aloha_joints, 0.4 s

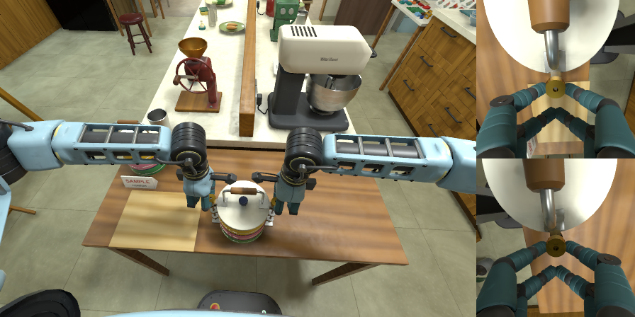R joints 82 40 -99 119 -102 81 -97, 377 -102 167, 0 0 -100, 100 -5 0, 19, tips 18 -17 130, 19 18 131, -19 6 127, -19 -6 127. L joints 83 43 -100 120 -102 80 -105, 378 116 166, 0 0 -100, -100 6 0, 19, tips 18 17 130, 19 -18 130, -19 -5 126, -19 5 126. Torso joints 811. Base. Head 4 53. Camera 129 5 683, 60 4 -80, 6 -100 0
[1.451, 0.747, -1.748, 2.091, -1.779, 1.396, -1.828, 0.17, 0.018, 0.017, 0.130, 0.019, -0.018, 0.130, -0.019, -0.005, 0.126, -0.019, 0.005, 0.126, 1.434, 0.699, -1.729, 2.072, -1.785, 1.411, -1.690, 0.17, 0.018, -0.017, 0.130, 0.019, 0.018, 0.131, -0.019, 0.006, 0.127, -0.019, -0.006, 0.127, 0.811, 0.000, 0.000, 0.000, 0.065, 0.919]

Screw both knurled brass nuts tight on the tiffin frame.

[1.489, 0.697, -1.778, 2.023, -1.747, 1.369, -2.758, 0.04, 0.018, 0.008, 0.127, 0.019, -0.003, 0.125, -0.019, 0.003, 0.122, -0.019, -0.003, 0.122, 1.385, 0.693, -1.691, 2.118, -1.824, 1.447, -0.725, 0.04, 0.018, -0.011, 0.128, 0.019, 0.008, 0.128, -0.019, 0.003, 0.125, -0.019, -0.002, 0.125, 0.811, 0.000, 0.000, 0.000, 0.064, 0.918]
